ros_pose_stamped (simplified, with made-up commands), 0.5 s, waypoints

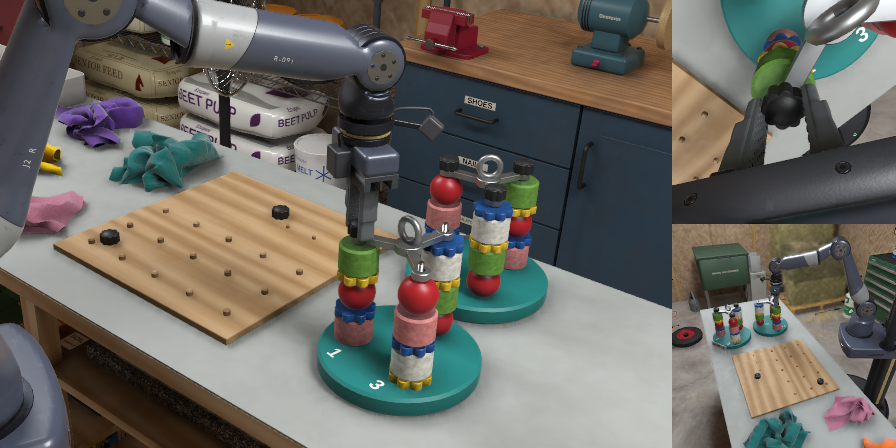R 568 -44 206, 0 0 -100, -11 -99 0, 29. Base. Camera 49 -909 719, 43 78 -45, 88 -47 4
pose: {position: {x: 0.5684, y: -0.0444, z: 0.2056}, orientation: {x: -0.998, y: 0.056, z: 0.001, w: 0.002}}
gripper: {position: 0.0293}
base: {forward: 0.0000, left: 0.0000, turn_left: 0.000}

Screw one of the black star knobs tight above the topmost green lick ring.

pose: {position: {x: 0.5682, y: -0.0448, z: 0.2059}, orientation: {x: -0.998, y: 0.066, z: 0.002, w: 0.001}}
gripper: {position: 0.0463}
base: {forward: -0.0001, left: 0.0001, turn_left: 0.000}
